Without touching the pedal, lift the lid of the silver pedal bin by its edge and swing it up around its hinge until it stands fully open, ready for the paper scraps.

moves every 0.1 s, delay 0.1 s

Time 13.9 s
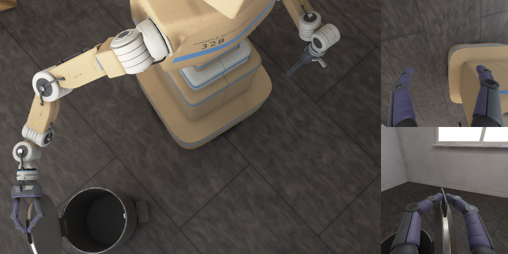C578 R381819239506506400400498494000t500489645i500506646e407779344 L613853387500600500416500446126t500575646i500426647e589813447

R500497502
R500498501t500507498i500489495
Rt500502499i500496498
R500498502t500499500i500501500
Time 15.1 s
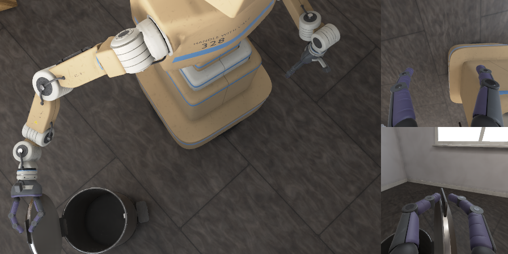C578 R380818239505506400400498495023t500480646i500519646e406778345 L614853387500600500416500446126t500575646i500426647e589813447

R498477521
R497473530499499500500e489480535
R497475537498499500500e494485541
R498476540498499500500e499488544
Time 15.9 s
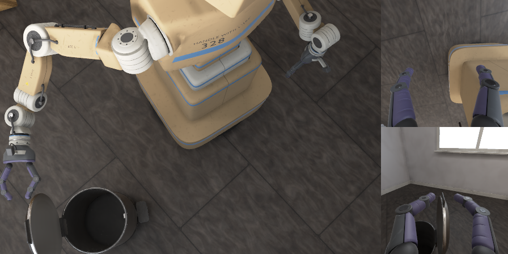C578 R379803265506504400400498493038t500473645i500527646e403767372 L614853387500600500416500446126t500575646i500426647e589813447

R500494516e505501513
hold
hold
hold
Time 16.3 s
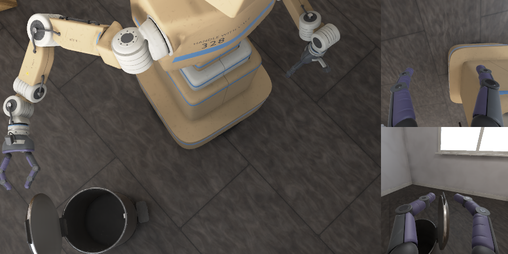C578 R379801271508503400400498492038t500473645i500527646e405766378 L613853387500600500416500446126t500575646i500426647e589813447

hold
hold
hold
hold
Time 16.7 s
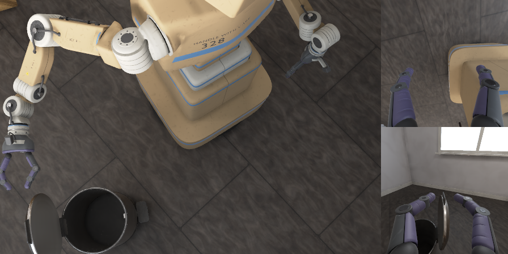C578 R379801271508502400400498492038t500473645i500527646e405766378 L614853387500600500416500446126t500575646i500426647e589813447

hold
hold
hold
hold
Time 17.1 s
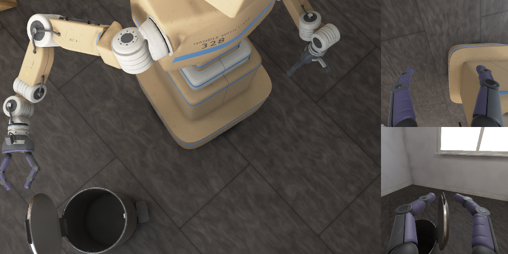C578 R379801271508502400400498492038t500473645i500527646e405766378 L614853387500600500416500446126t500575646i500426647e589813447

done
